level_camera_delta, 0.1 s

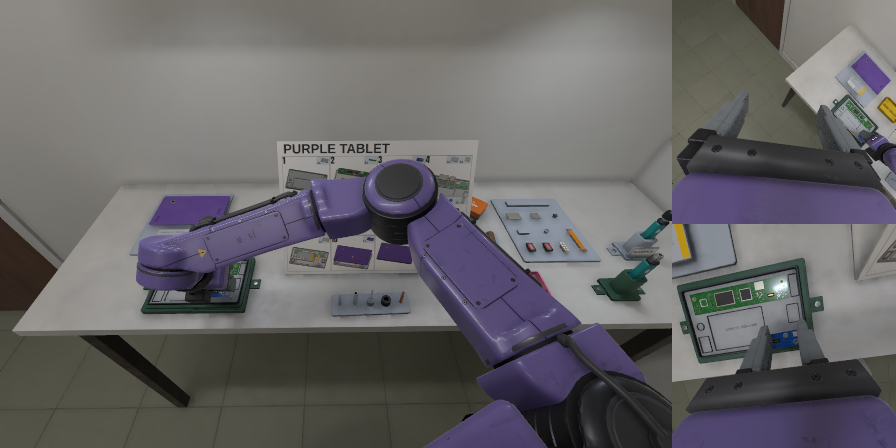R -240 543 353, -1 91 40, 100 0 2, 37. L -548 247 111, -41 77 49, 77 0 64, 94. Base. Head -26 46. Camera 600, 0 72 70, 100 0 0

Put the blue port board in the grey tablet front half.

R500508501500500500498 L500500500 B500500500
